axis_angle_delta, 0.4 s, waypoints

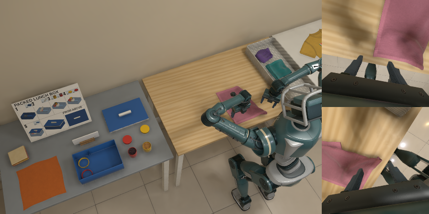R 317 -66 914, 0 0 -100, -76 -64 0, 70. L 326 160 914, 0 -1 -100, 0 -100 1, 70. Base. Camera -409 993 2601, 49 -19 -85, -38 -93 -1

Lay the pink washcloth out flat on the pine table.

right position: 2.2 -0.4 5.6; rotation: 0.00 0.00 1.00 33.6; gripper: 9.4
left position: 1.6 -0.1 5.6; rotation: 0.10 -0.95 -0.31 1.9; gripper: 9.4
base: 0.0 0.0 0.0
